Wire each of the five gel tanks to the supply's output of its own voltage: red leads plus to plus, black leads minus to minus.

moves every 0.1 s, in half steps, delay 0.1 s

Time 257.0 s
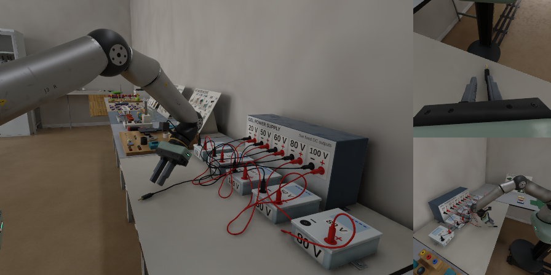C515 R462584424455572447424500565021e445491393

hold
hold
hold
R495504497
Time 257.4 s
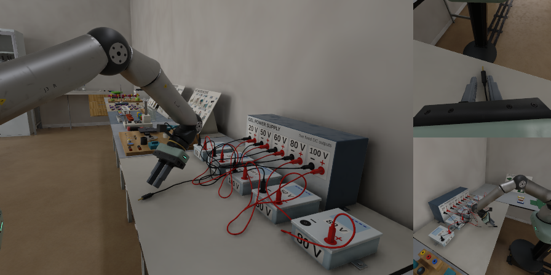C515 R461585424454572449426500567021e445491393

R490510493500498500500
R485516490499496502500
R484522487499496502500
R488526489500496500500
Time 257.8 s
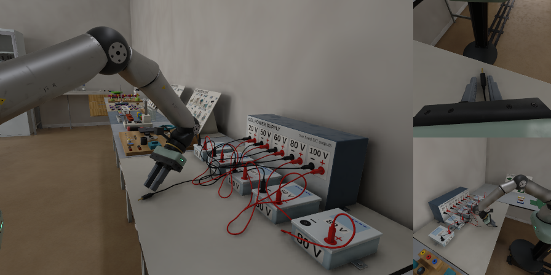C515 R458588422454572447425500566021e444491393

R492524494
R497516498
R500510500
hold
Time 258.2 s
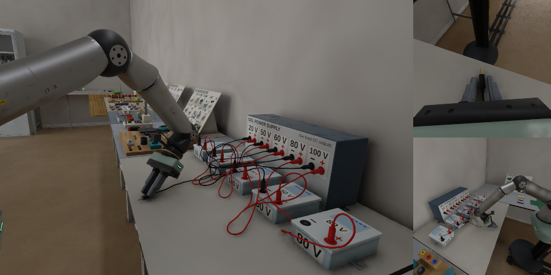C515 R457592421455572447424500565021e445492394

R500502500
R500500500502500501478
hold
hold
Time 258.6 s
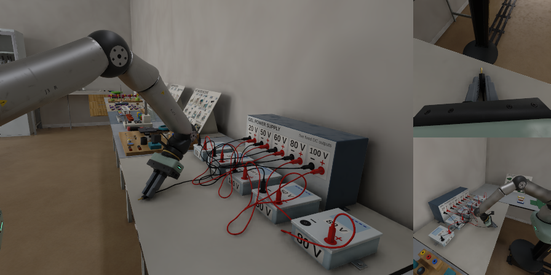C515 R457592421455572448424499565011e445492394

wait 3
R501494498
R504486498
R514478493503500495500
R528472487508502488500
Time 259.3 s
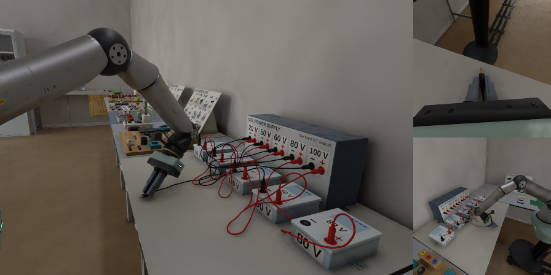C515 R458590420456573448424500565011e444490393

R546472478514504483500
R562474472519504479500
R573478466523504477500
R578480465525506473500
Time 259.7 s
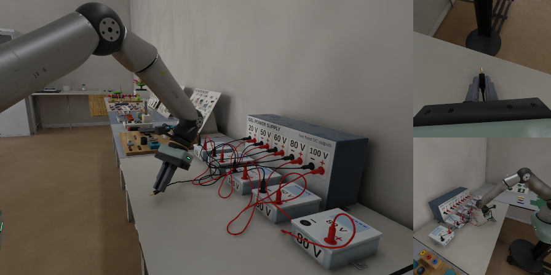C515 R471584414466585460426502567011e444478384

R581480465523506472500
R582480463523504472500
R582482463525504473500
R581480465526506472500
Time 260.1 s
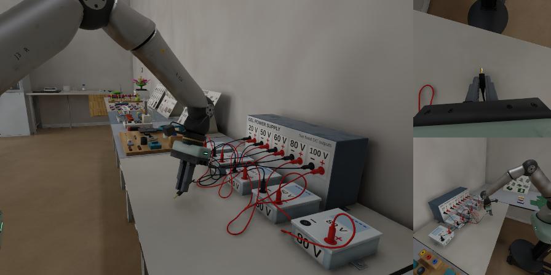C515 R489580406484596478430504571011e444468372

R581480465524506471500
R579482464523506472500
R579482464525506473500
R579482464525506473500
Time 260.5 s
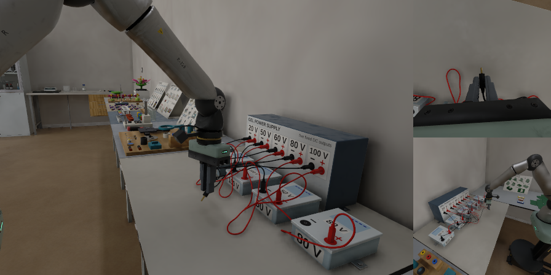C515 R507576398505600497434505575011e444462361

R579482464523506472500
R581482465523506472500
R581480465526504472500
R580482462526504472500
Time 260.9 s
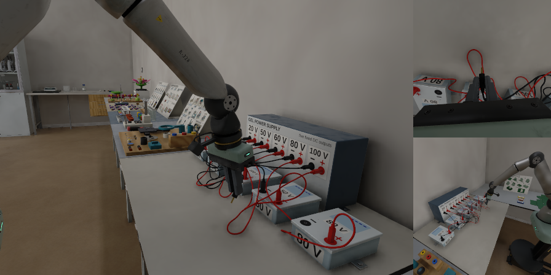C515 R525571390526595515438504579011e446459350

R580486459523506472500
R579490461523506472500
R579494461526506472500
R580496459526504472500
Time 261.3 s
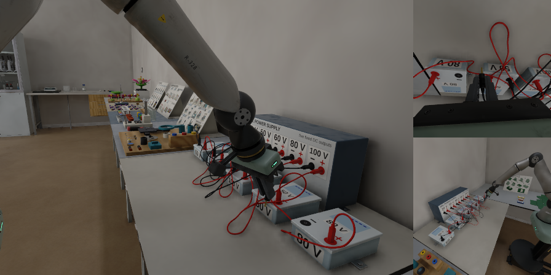C515 R542569381546584530443502582011e452462335

R572500464523504477500
R562504472519504479500
R544512484513502484500
R532518492508502491500
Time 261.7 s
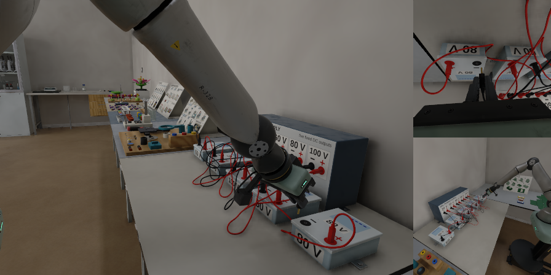C515 R556570374559571539445500584011e461471318

R517516499
R505512503
R501506503
hold
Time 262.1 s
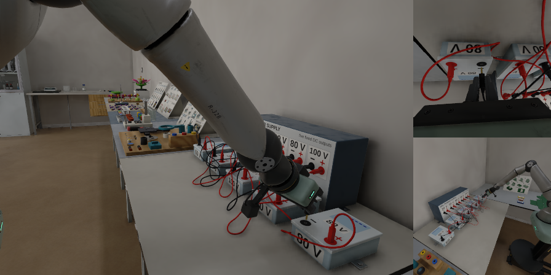C515 R558573375561569540446500584011e463474316

hold
hold
R497502501502500494500
R496506502501500491500
R497510501502500494500
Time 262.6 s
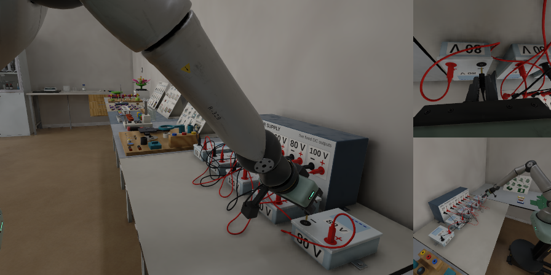C515 R558573375562567540446501584011e463475315

R500510500
R499510497
R500510500
hold
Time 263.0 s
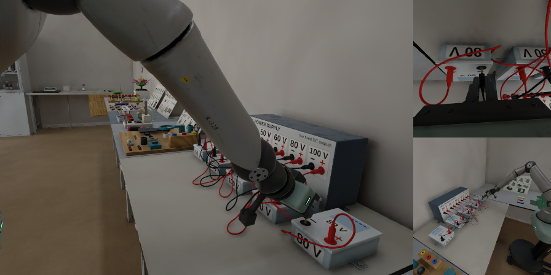C515 R558575375564566540446501584011e464476314

hold
hold
R499508502
R499514502
R497518501
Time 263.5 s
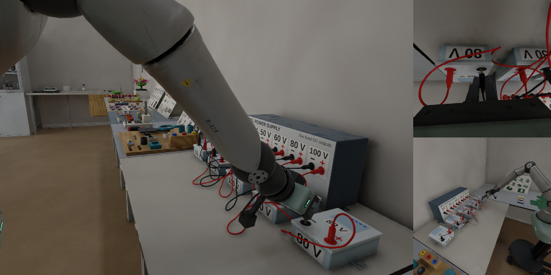C515 R558576375564565540446501584011e465477314

R497520501
R496522499499500504500
R496524499
R496524499
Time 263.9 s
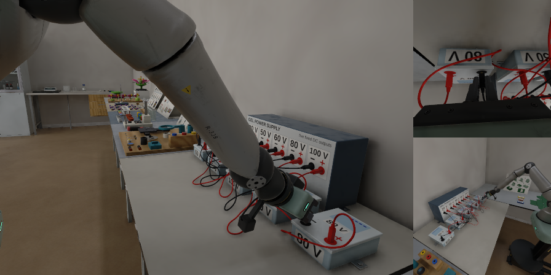C515 R558578375564565541446501584011e466478313

R496516499
R496510499
R497506501
R497500501
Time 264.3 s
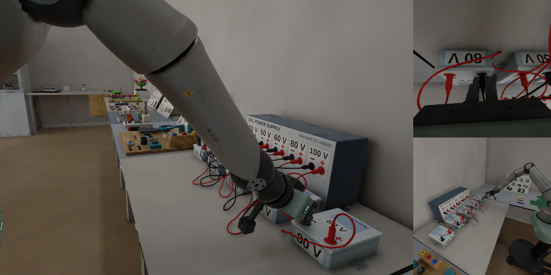C515 R558579375564565541446501584011e466478314

R500496500499500502500
hold
hold
R500496500500500500510
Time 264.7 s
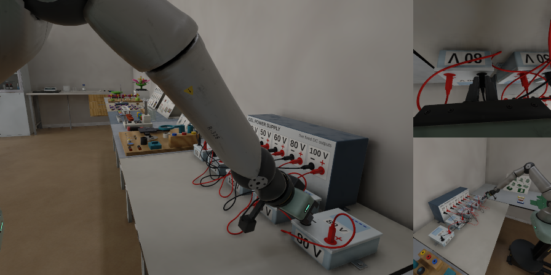C515 R558579375563566540446501584011e466478314

R500496500500500500508
hold
R498500499
R497498498
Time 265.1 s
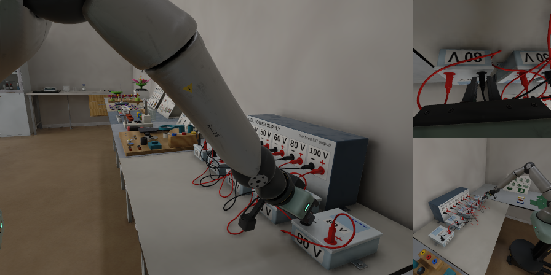C515 R558578375563566540446501584019e465478314

R495494497
R487486491
R476476486
R466468480
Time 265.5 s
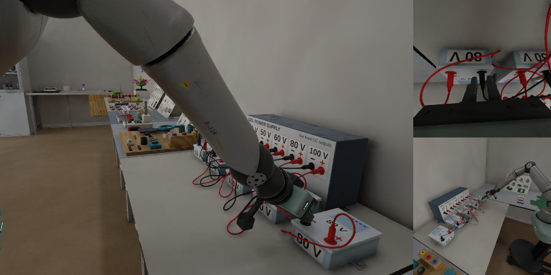C515 R556576373563566540446501584019e463474312

R456460473
R444452468
R435448464
R431450464500498500540
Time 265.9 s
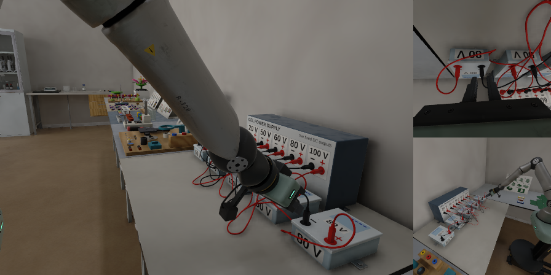C515 R545566367563566540446501584019e451463306

R428454464500498500540
R431460466500500500540
R437466472500500500529
R451476480
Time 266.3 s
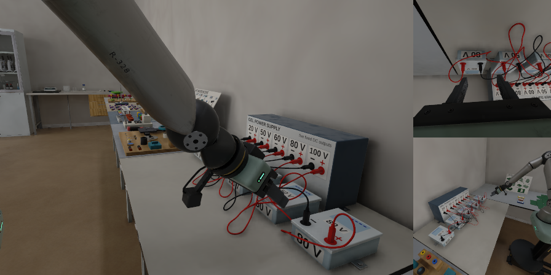C515 R529556359564566540446501584074e435454299

R471486486
R486494493
hold
hold
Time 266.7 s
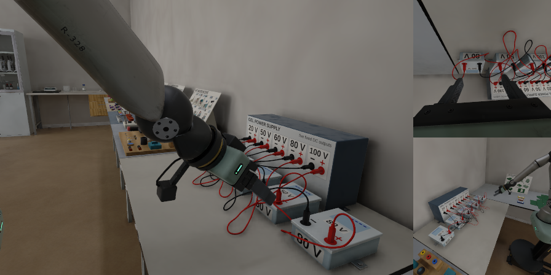C515 R523553357563566540446501584080e431452297

hold
hold
hold
hold
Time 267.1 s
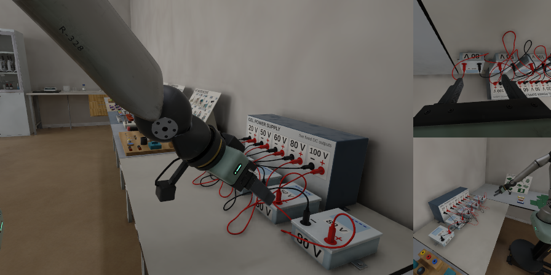C515 R523553357563566540446501584080e431452297

hold
hold
hold
hold
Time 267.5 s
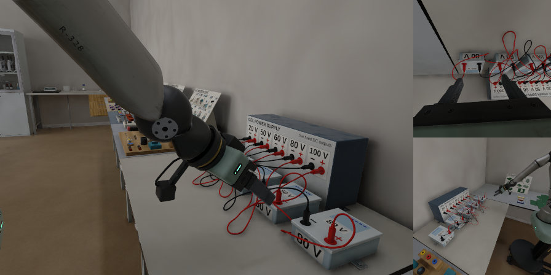C515 R523553357563566540446501584080e431452297

done
